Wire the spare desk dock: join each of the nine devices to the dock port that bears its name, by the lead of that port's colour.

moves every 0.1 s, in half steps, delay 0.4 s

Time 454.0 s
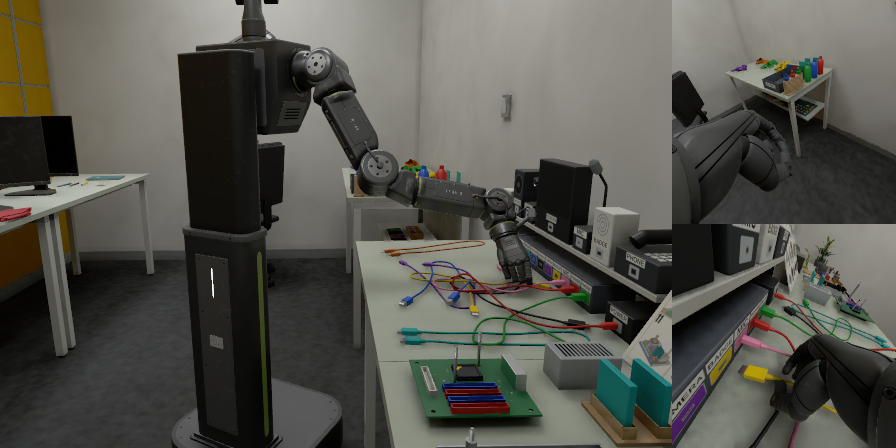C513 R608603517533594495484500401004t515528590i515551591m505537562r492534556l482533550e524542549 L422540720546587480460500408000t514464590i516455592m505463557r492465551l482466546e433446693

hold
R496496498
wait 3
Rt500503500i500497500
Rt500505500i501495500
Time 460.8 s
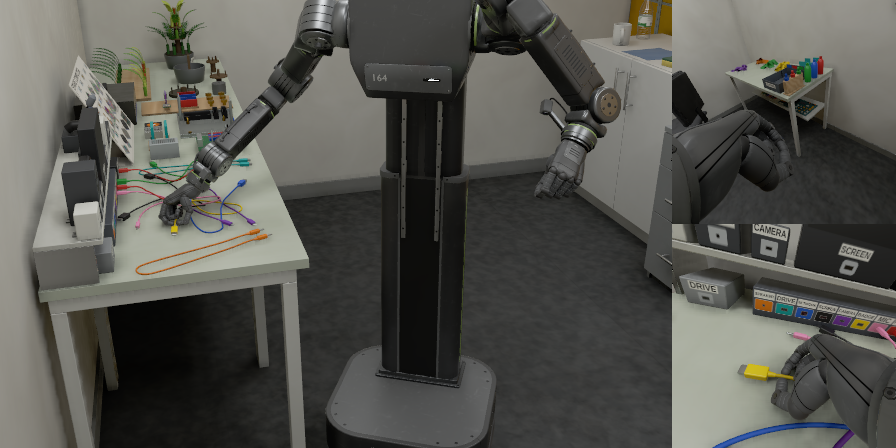C524 R394708706497588453400500506007t514525591i515554592m505536560r492534554l483533549e468629763 L590642586451587510519500598000t514464590i516454592m505463557r492465551l482466546e574549610

R502476501t500501500
R497458503
R478452510502496501500
R458460517502490501500
R434480524502484501500
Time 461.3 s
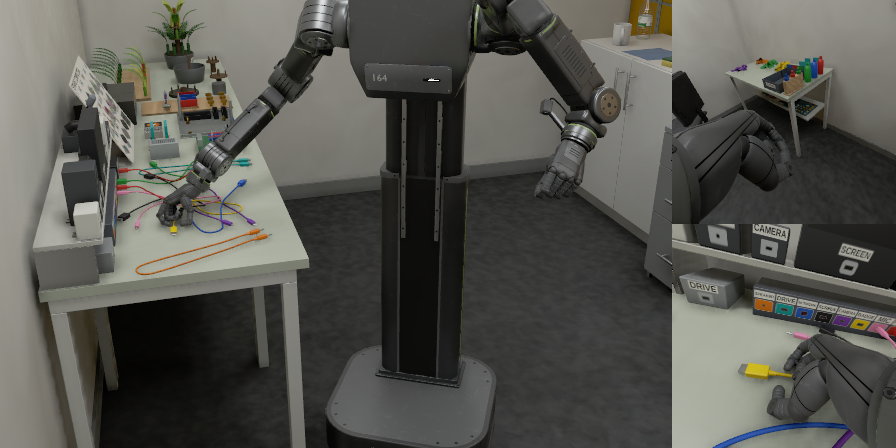C524 R394707706497588453400500506012t514522591i515557592m505536562r492534556l482533550e469628764 L590642586451587510519500598000t514464590i516454592m505463557r492465551l482466546e574549610

R421496529502480499500
R411504532504478499500
R413504533504480501500
R427502528504484501500
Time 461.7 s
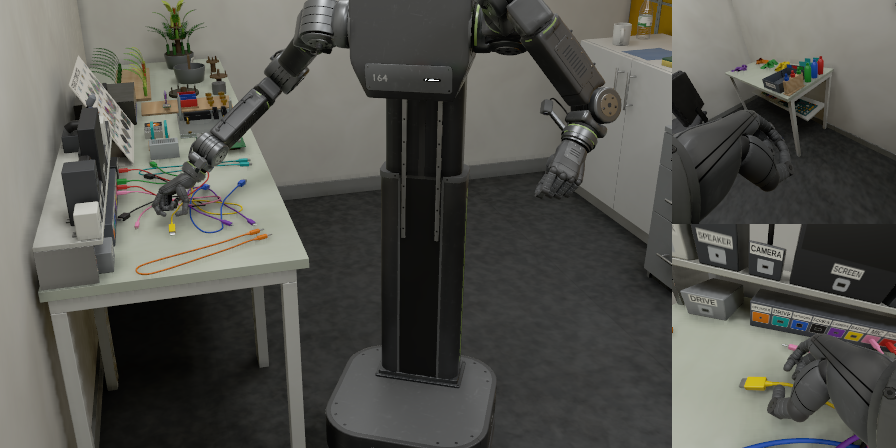C524 R389700707499588453400500503012t514522591i515557592m505536562r492534556l482533550e460619766 L591642586451587510519500598000t514464590i516454592m505463557r492465551l482466546e574549610

R446498521503488503500
R471496512
hold
hold
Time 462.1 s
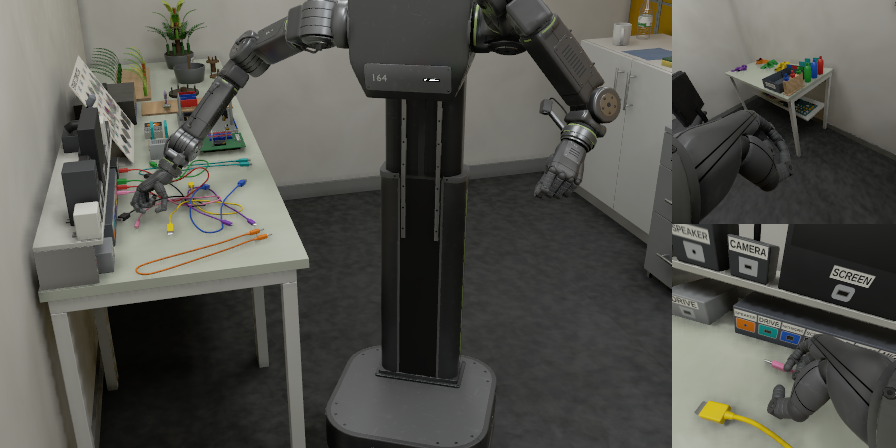C524 R374701713505589455401501490012t514522591i515557592m505536562r492534556l482533550e438607756 L590642586451587510519500598000t514464590i516454592m505463557r492465551l482466546e574549610

hold
hold
hold
hold
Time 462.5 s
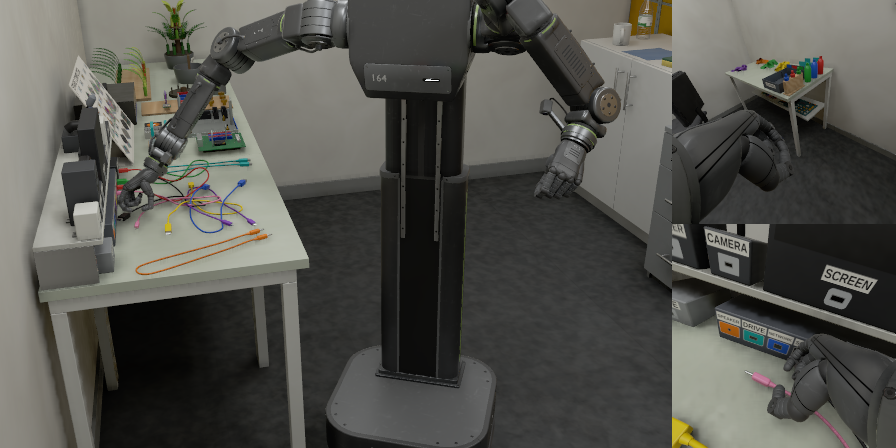C524 R369701715506590456401500486012t514522591i515557592m505536562r492534556l482533550e435606752 L590642586451587510519500598000t514464590i516454592m505463557r492465551l482466546e574549610

hold
hold
hold
hold
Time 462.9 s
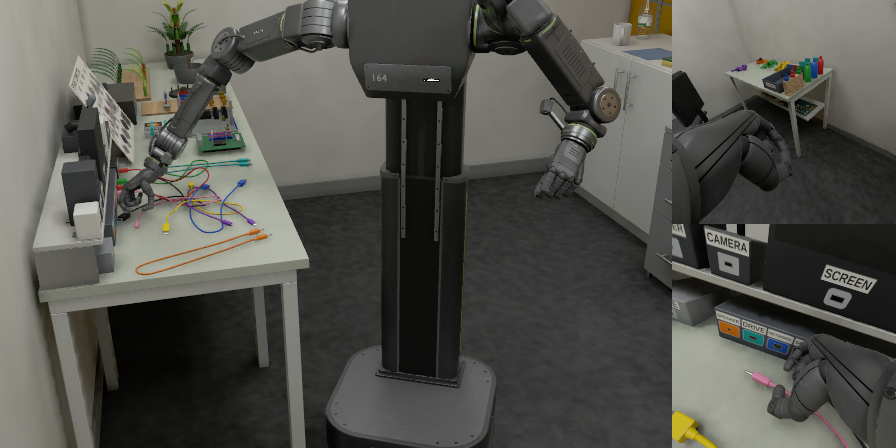C524 R369701715506590456401500486012t514522591i515557592m505536562r492534556l482533550e435606752 L590642586451587510519500598000t514464590i516454592m505463557r492465551l482466546e574549610

hold
hold
hold
hold
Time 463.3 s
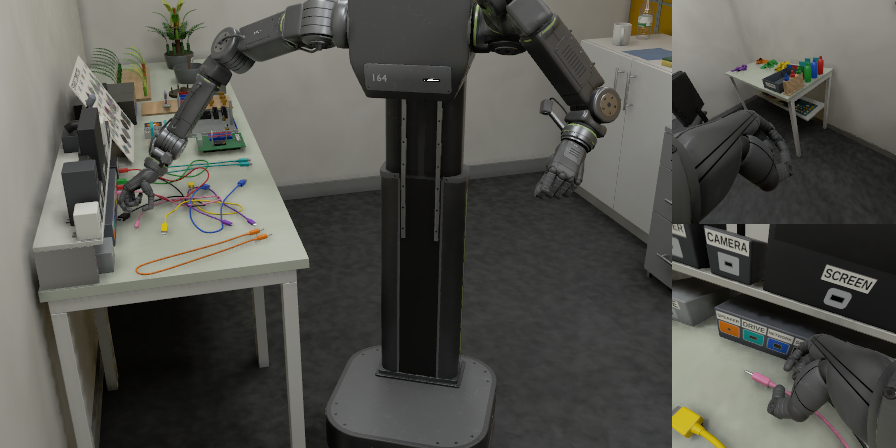C524 R369701715506590456401500486012t514522591i515557592m505536562r492534556l482533550e435606752 L590642586451587510519500598000t514464590i516454592m505463557r492465551l482466546e574549610

R501506488500502500500
R501514475500506500500
R500522471500508500500
R500526477
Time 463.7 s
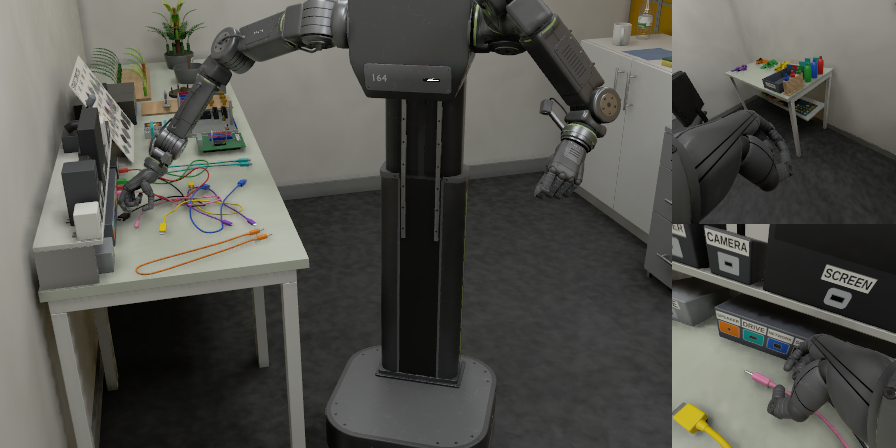C524 R369701715506590456401500486012t514522591i515557592m505536562r492534556l482533550e435606752 L590642586451587510519500598000t514464590i516454592m505463557r492465551l482466546e574549610

R501528488500504500500
R504526495
R502518501
hold
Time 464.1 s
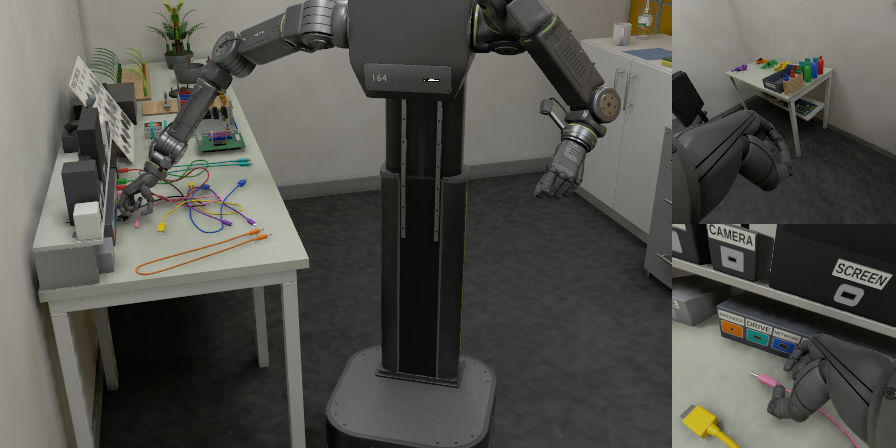C524 R368704711505590456401500489012t514522591i515557592m505536562r492534556l482533550e435611751 L590642586451587510519500598000t514464590i516454592m505463557r492465551l482466546e574549610

hold
R502500501
hold
Ri499500500
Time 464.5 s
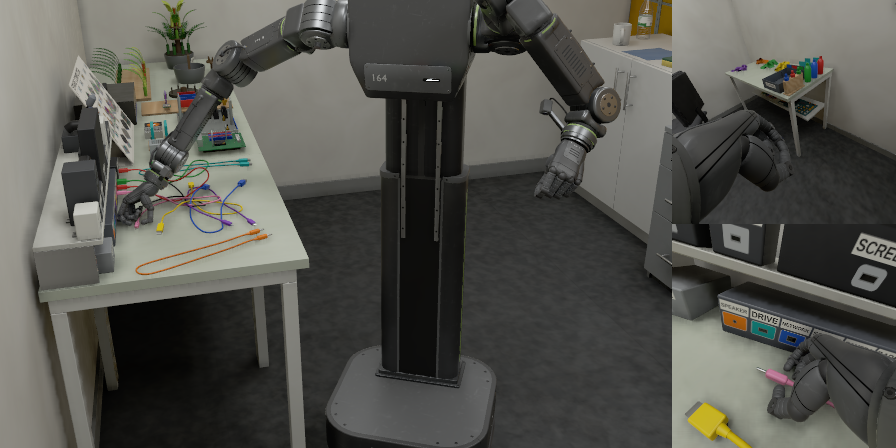C524 R368708710504590456400500490012t515522590i515557591m505536562r492534556l482533550e436614748 L590642586451587510519500598000t514464590i516454592m505463557r492465551l482466546e574549610

hold
hold
hold
hold
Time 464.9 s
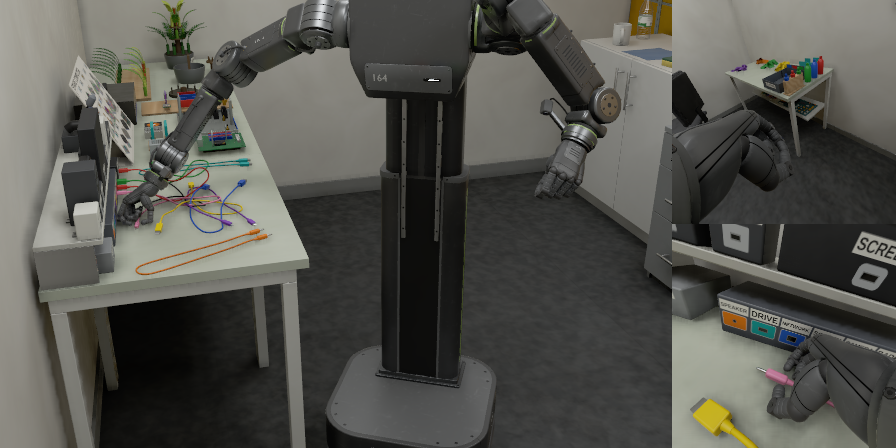C524 R368708710504590456400500490012t515522590i515557591m505536562r492534556l482533550e436614748 L590642586451587510519500598000t514464590i516454592m505463557r492465551l482466546e574549610

hold
hold
hold
Ri499500501
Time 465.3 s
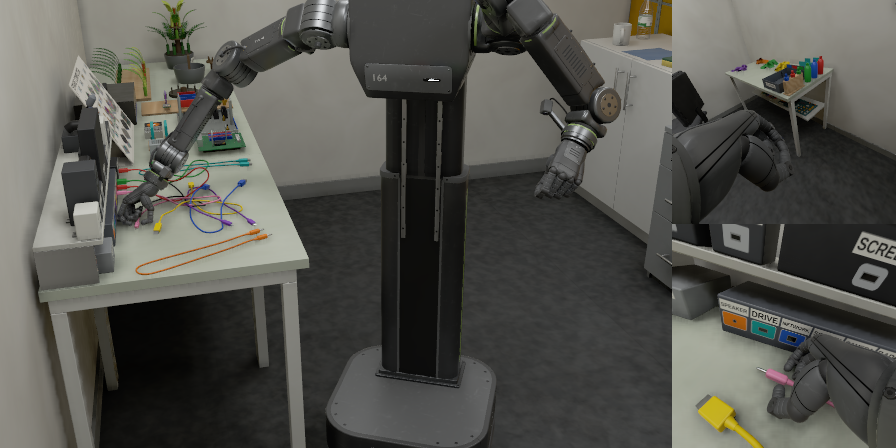C524 R368708710504590456400500490011t514522590i514557591m505536562r492534556l482533550e436614748 L591642586451587510519500598000t514464590i516454592m505463557r492465551l482466546e574549610

hold
hold
Rt499500500
hold
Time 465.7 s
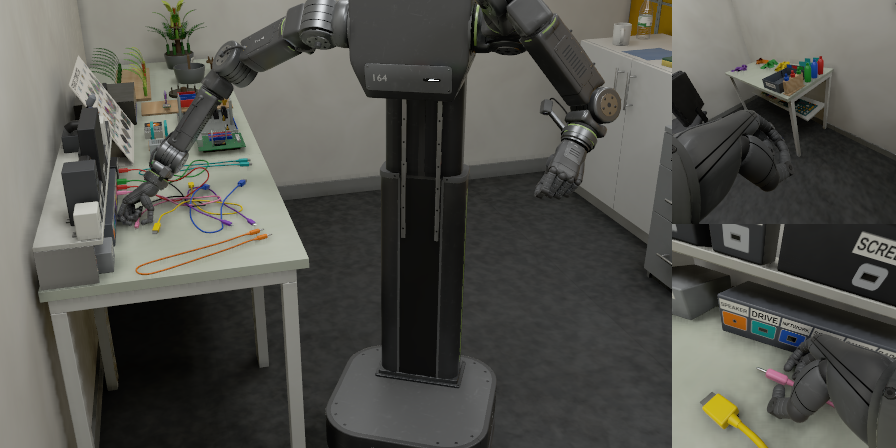C524 R368708710504590456400500490011t514522590i514557591m505536562r492534556l482533550e436614748 L591642586451587510519500598000t514464590i516454592m505463557r492465551l482466546e574549610

hold
Li500503499
hold
hold
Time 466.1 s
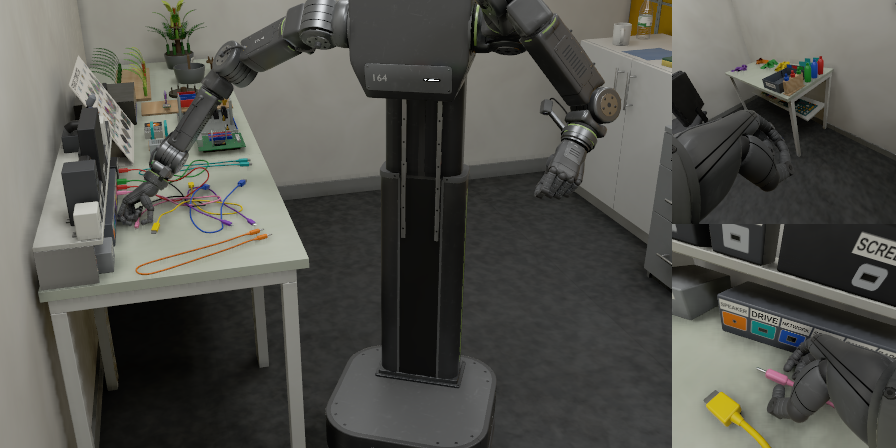C524 R368708710504590456400500491011t514522590i514556592m505536562r492534556l482533550e436614748 L591642586451587510519500598000t514464590i516454592m505463557r492465551l482466546e574549610

hold
Li501502499
hold
hold
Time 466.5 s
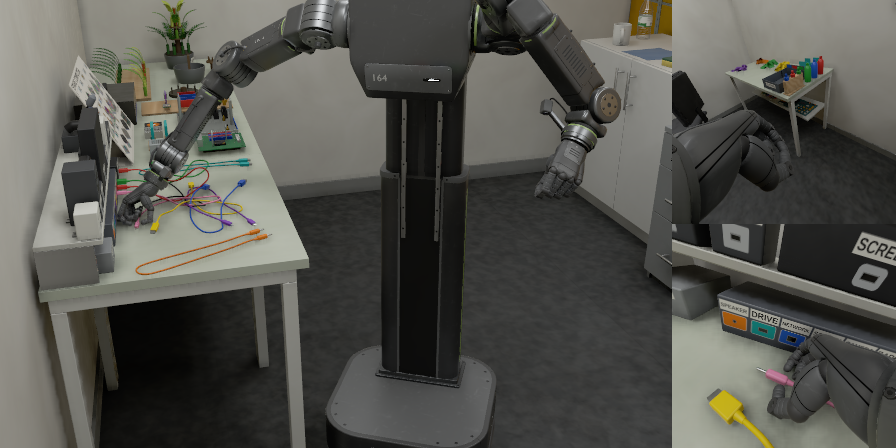C524 R368708710504590456400500491011t514522590i514556592m505536562r492534556l482533550e436614748 L591642586451587510519500598000t514464590i516455592m505463557r492465551l482466546e574549610

Rt500505500i501495500
hold
hold
Ri500495500
Ri500495500
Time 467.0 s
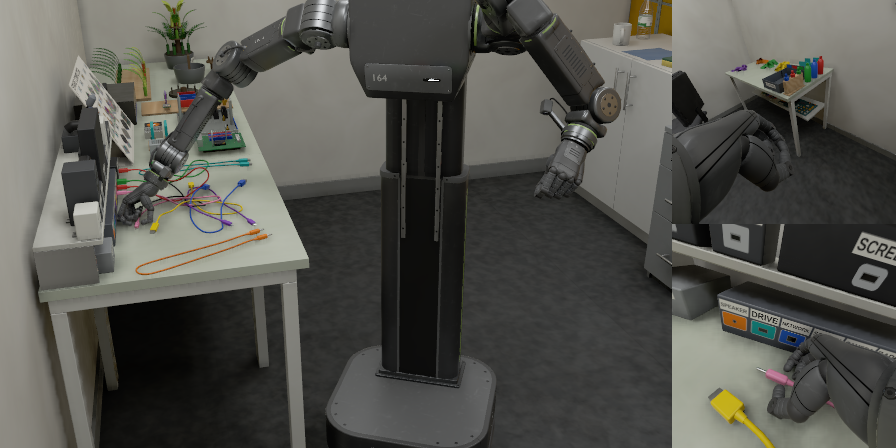C524 R368708710504590456400500491011t514522590i514556592m505536562r492534556l482533550e436614748 L591642586451587510519500598000t514464590i516455592m505463557r492465551l482466546e574549610

Rt500502500
Rt500502500i501495500
Rt500503499i501496498
Rt501513492i503487491m500500498r500500498l500500498
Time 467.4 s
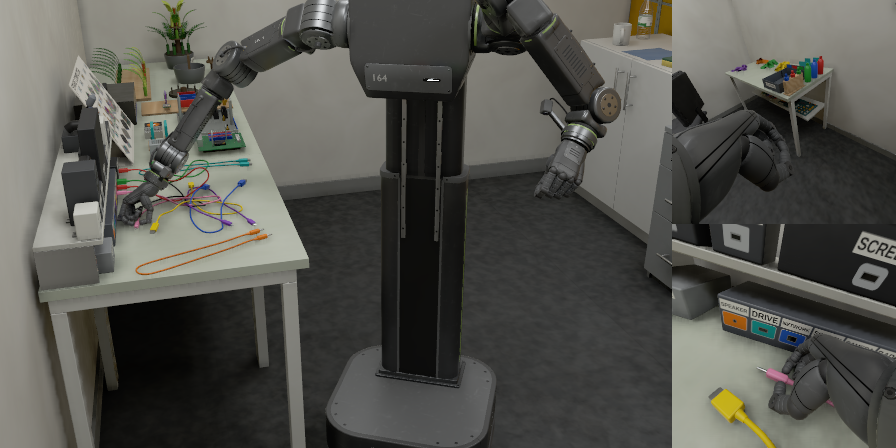C524 R368708710504590456400500491004t515527590i515550592m505536562r492534556l482533550e436614748 L591642586451587510519500598000t514464590i516455592m505463557r492465551l482466546e574549610

Rt503523484i505480482m500500497
R501494502t503524483i505478481r500500497l501500498
R503480503m500500497l501500498
R507462504t503521486i505481484r500500498
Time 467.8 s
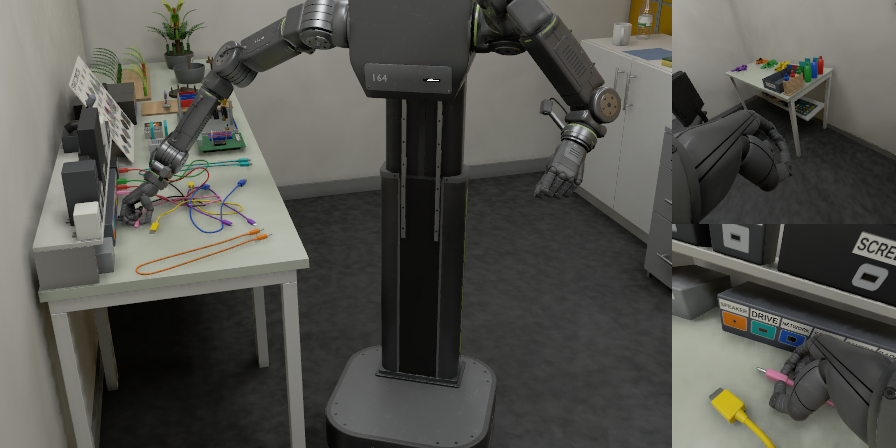C524 R368708710504590456400500490001t515528590i516547592m505536562r492534556l482533550e436614748 L590642586451587510519500598000t514464590i516455592m505463557r492465551l482466546e574549610

R517444507500504500500t502516489i504484487m500500497r500500498l500500498
R526438518500514500500t501512493i502487491r500500498l500500498
R529436536500530500500t501514492i503486490m500500497r500500498
R528438552500544500500t502516490i504484488r500500498l500501498e597518575
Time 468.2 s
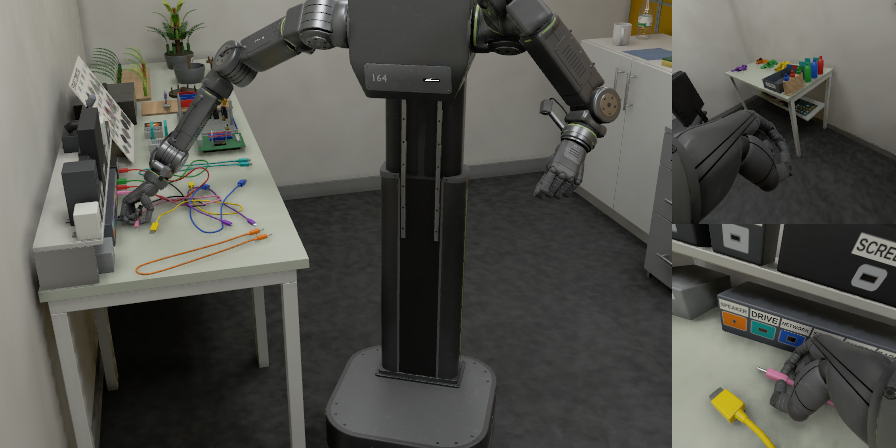C524 R368707710504590456400500491001t515529590i516547592m505536558r492533553l483533547e436612751 L590642586451587510519500598000t514464590i516455592m505463557r492465551l482466546e574549610

R525442564499556502500t502519488i503482485m500500498r500500498
R517446568499564502500t503521485i505480482m500501498e620568538
R513450570499568502500t504524483i506478480r499501499l500501499e616586511
R509452569500568500500t504525482i506477479m500501499e600592488
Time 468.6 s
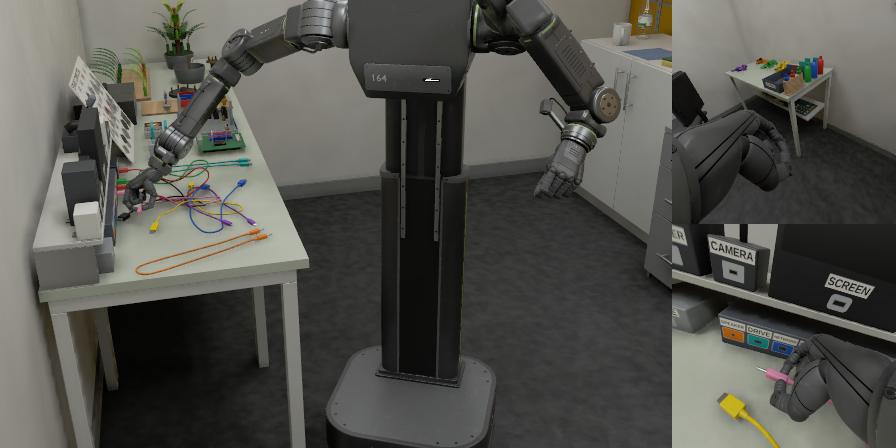C524 R372696714500590457400501502001t515528590i516547592m505536555r492533550l482533545e447610763 L590642586451587510519500598000t514464590i516455592m505463557r492465551l482466546e574549610

R509456567500568500500r500501499e576582475
R507458569501568498500r500501499l500501499
R502460570500568500500
R488462576500568500500
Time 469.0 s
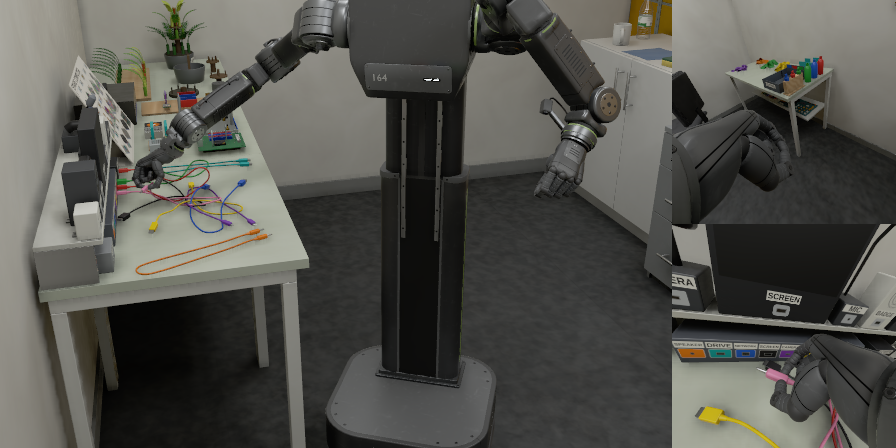C524 R374686726483590460408500539001t515528590i516547592m505537553r492534548l482534544e467622767 L590642586451587510519500598000t514464590i516455592m505463557r492465551l482466546e574549610

R468468587500568500500
R451476590501562498500e447508474
R442486583501554498500r500501499e433498472
R437496565502542499500e427490472
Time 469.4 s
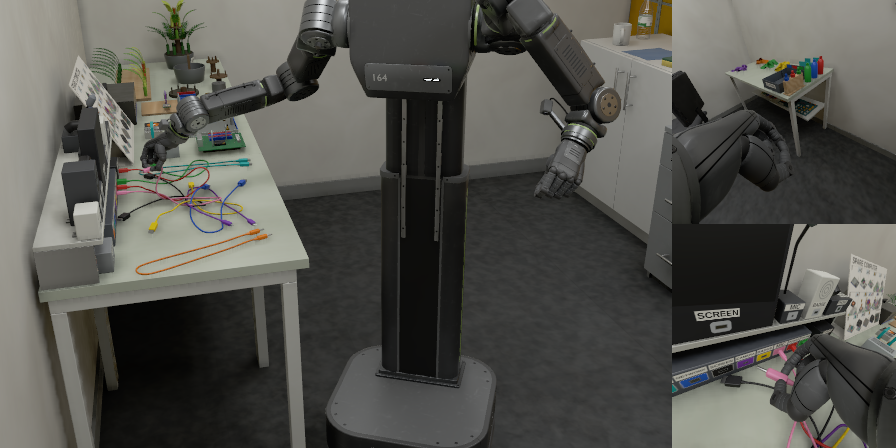C524 R374678740467590472436500576001t515529590i516547592m505538553r492535547l482535543e473631763 L591642586451587510519500598000t514464590i516455592m505463557r492465551l482466546e574549610

R437510538502530501500e426486470
R442516514502520501500
R452518500502514501500
R464516494
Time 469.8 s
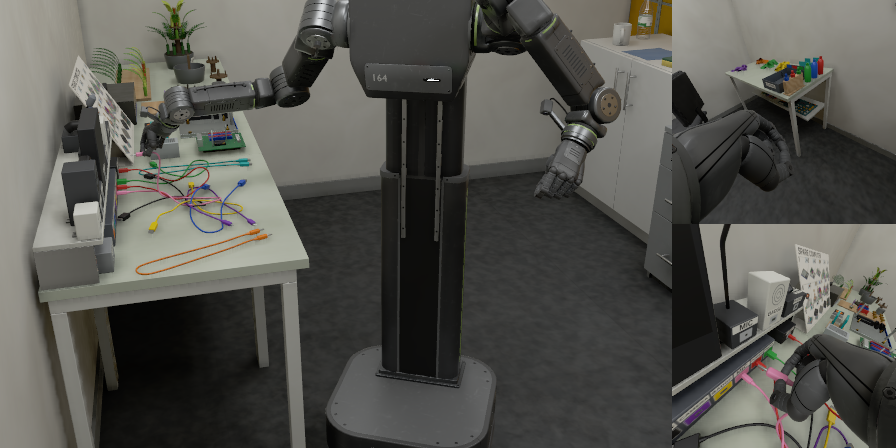C524 R364675755461591484465501594001t516529590i515547592m505538553r492536547l482535543e463631758 L590642586451587510519500598000t514464590i516455592m505463557r492465551l482466546e574549610

R479510494499504502500
R492504498t503523482i506478480
Rt502520486i505481484m500501499r499501499
Rt501515490i504484488m500501498l500501499
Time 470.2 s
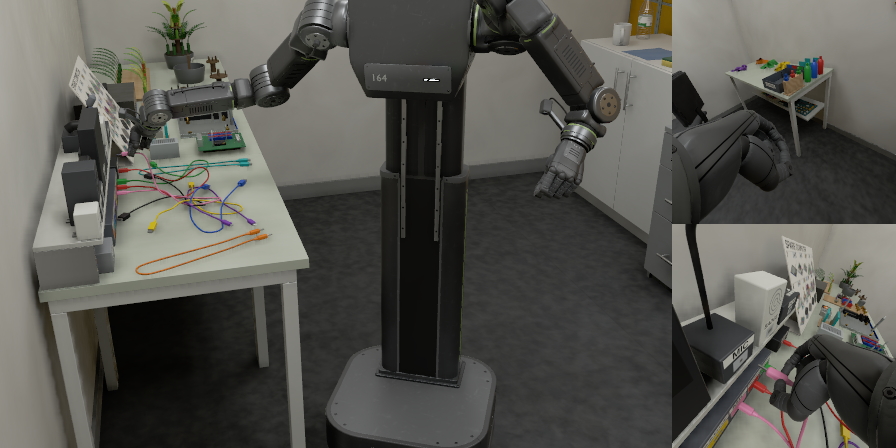C524 R354678757460591489474500597001t516529590i515547592m505538553r492536547l482535543e452630752 L590642586451587510519500598000t514464590i516455592m505463557r492465551l482466546e574549610

Rt500511493i503488492
Rm500499500
Rm500500501l500499500
hold
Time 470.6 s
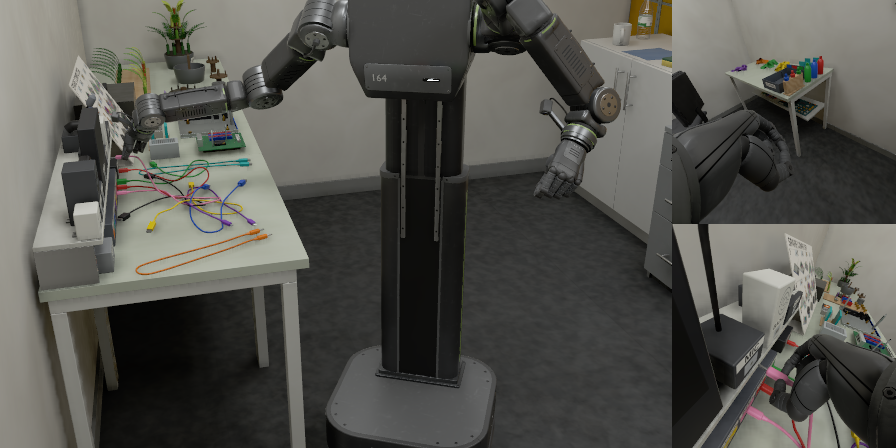C524 R353679756459591489475500597001t516529590i515547592m505538552r491536546l482535542e451630751 L590642586451587510519500598000t514464590i516455592m505463557r492465551l482466546e574549610

hold
R498498499501498498500
R494498498501496496500
R492498498501496496500 Li500501499
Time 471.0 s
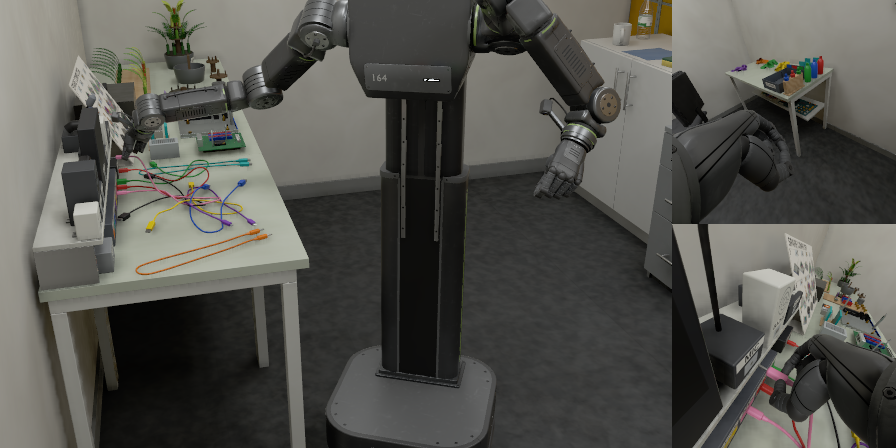C524 R353679756459591489475500597002t516528590i515547591m505538552r491536546l481536542e451630751 L590642586451587510519500598000t514464590i516455592m505463557r492465551l482466546e574549610

hold
R496496501
R498496501 Li500502499
R496496499
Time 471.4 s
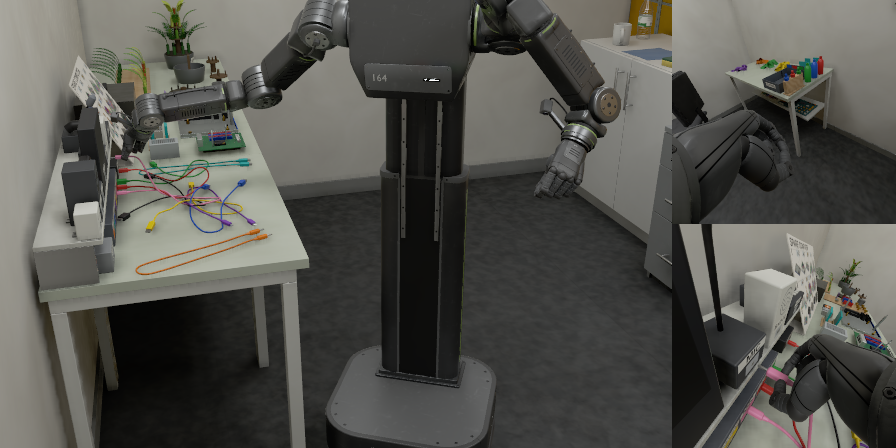C524 R352679756461591489473500596002t516528590i515547591m505538552r491536546l481535542e450629751 L590642586451587510519500598000t514464590i516455592m505463557r492465551l482466546e574549610

R496498499
R494498498
R494498500
hold
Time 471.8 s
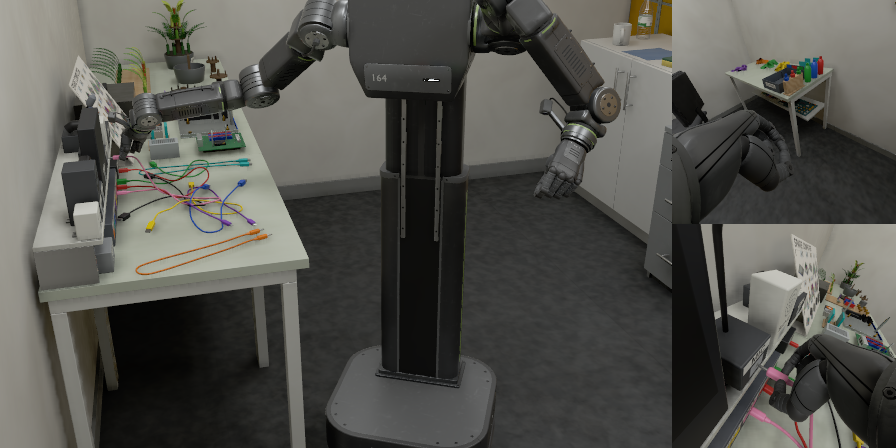C524 R351679756461591489473500596002t516528590i515547591m505538552r491536546l481535542e449629750 L590642586451587510519500598000t514464590i516454591m505463557r492465551l482466546e574549610

Rt500514492i503486490r500500501l501500501
R500498500t501517490i504484488
R500498500t502519488i505482485
Rt502522486i505480483
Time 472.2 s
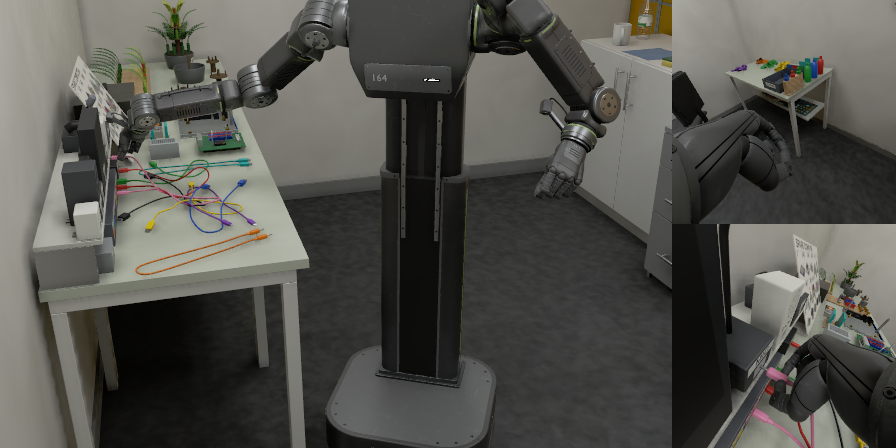C524 R349679755461591489473500596002t515528590i515547591m505538552r491536546l481535542e448629749 L590642586451587510519500598000t514464590i516454591m505463557r492465551l482466546e574549610

Rt503524483i506478480
Rt503525482i506477479
Rt504527480i507475478
Rt503524484i506477482
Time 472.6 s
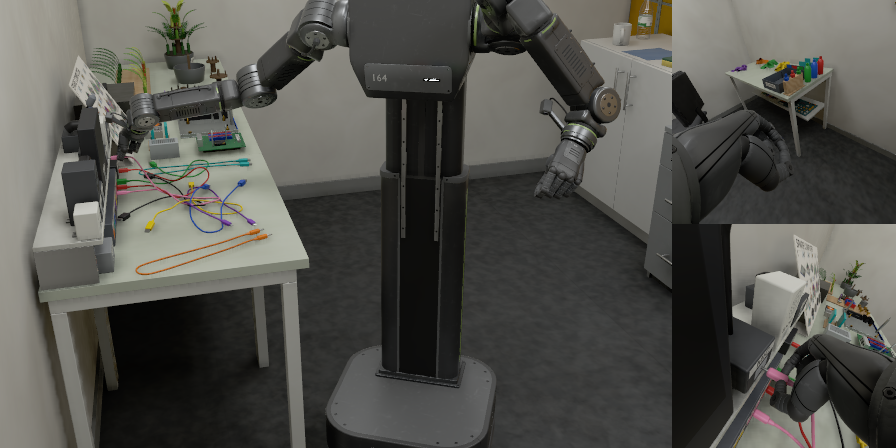C524 R349679755461591489473500596002t515528590i516547591m505538552r491536547l482535543e447629749 L590642586451587510519500598000t514464590i516454591m505463557r492465551l482466546e574549610

Rt502520488i505480486m500500499r500501499l500501499
R501498502499500504500t501515491i504483488r500501498
R501496502498498508500t501514492i504485489r500500499l500500499
R498496499m500500501l500499500
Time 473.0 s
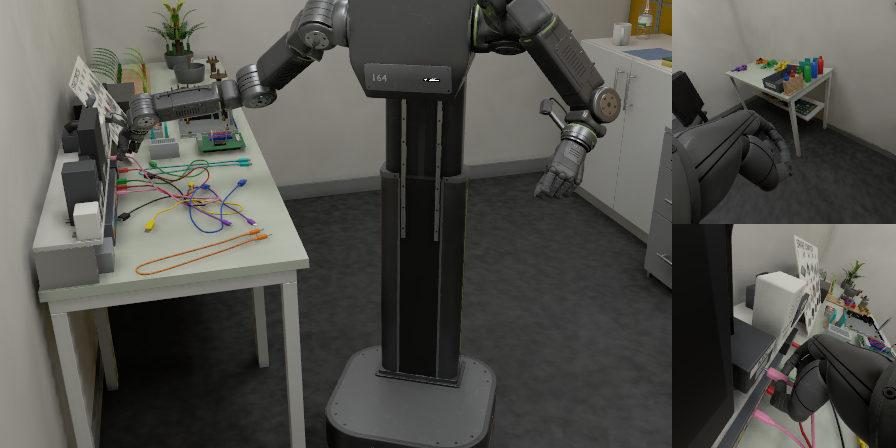C524 R349679755461591489473500596001t515529590i515547592m505538552r491536547l482535543e447629749 L590642586451587510519500598000t514464590i516454591m505463557r492465551l482466546e574549610

R494496498499500504500
R490498497t502516491i504484489r500500501
R487498494t502519488i504482486l501500501
R485498494t503522486i505480483
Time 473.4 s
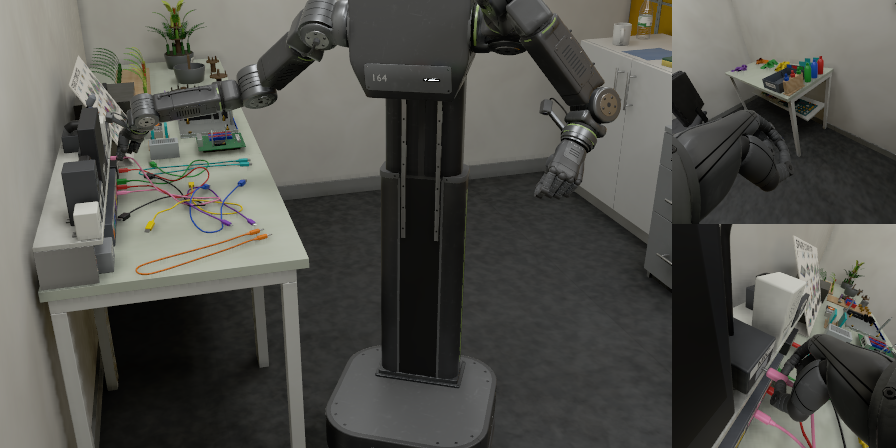C524 R349679755459590488472500596002t515528591i515547592m505538551r491537546l481536542e448629749 L590642586451587510519500598000t514464590i516454591m505463557r492465551l482466546e574549610

R487498494t505524484i506478481
R490496493t506526481i506476478
R493498494t507527479i507475476
R495498496t506527479
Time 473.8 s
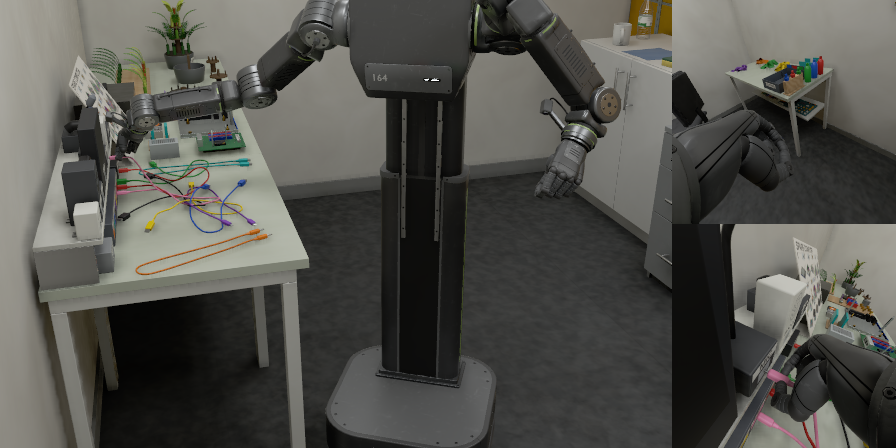C524 R348679755458590488473500596002t513528591i515547592m505538552r491537547l481535542e447629748 L591642586451587510519500598000t514464590i516454591m505463557r492465551l482466546e574549610

R496498501
hold
R498498501
hold
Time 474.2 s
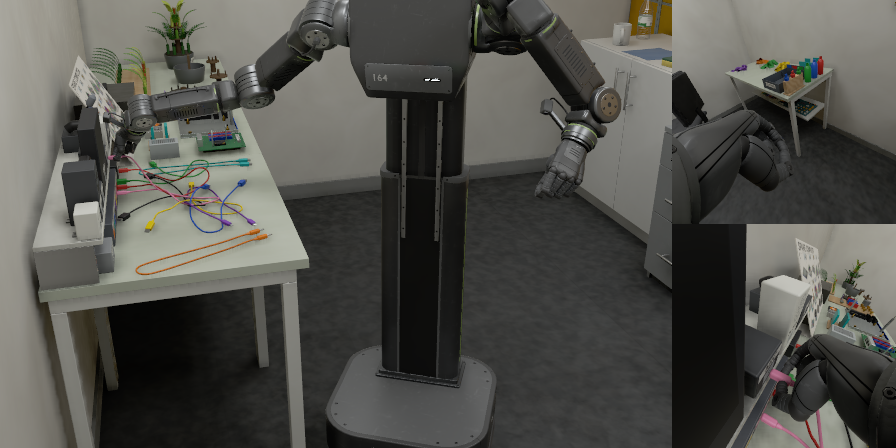C524 R347679754458590488473500596001t513529591i515547592m505538552r491537547l482535543e446629747 L591642586451587510519500598000t514464590i516454591m505463557r492465551l482466546e574549610

hold
hold
hold
Rt505520487i505480485
